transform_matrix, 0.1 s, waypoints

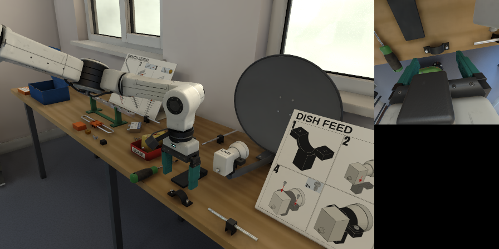R 689 -362 78, 0 0 -100, -13 -99 0, 94. Base. Camera 169 -772 526, 74 55 -39, 61 -79 2
matrix: 0.992 -0.127 -0.005 0.689 -0.127 -0.992 -0.001 -0.362 -0.005 0.002 -1.000 0.078; gripper: 0.094
base: 0.000 0.000 0.000

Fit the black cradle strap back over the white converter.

matrix: 0.992 -0.127 0.001 0.690 -0.127 -0.992 -0.004 -0.362 0.001 0.004 -1.000 0.043
